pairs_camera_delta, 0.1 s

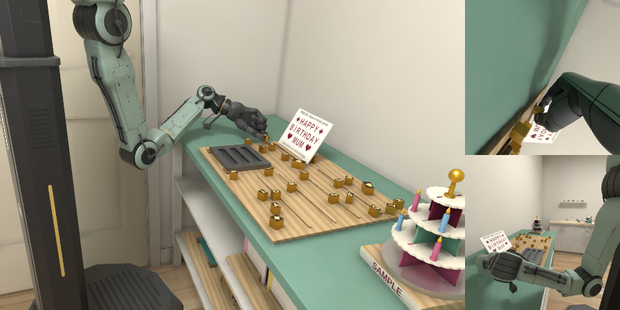R 112 -72 1290, 58 61 -53, 71 -7 70, 3, tips 21 41 148, 22 71 151, 8 54 75, -13 52 67. Base. Camera 452, 6 -92 -38

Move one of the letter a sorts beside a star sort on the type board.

position x=+0 y=+2 z=+1 rotation rx=-0.1 ry=+0.0 rz=+0.0 grip=-3 thumb thumb_x=+1 thumb_y=+10 thumb_z=-3 index index_x=+1 index_y=-10 index_z=-3 middle middle_x=+0 middle_y=+0 middle_z=+0 ring ring_x=+0 ring_y=+0 ring_z=+0 | base forward=+0 left=+0 turn_left=+0.0
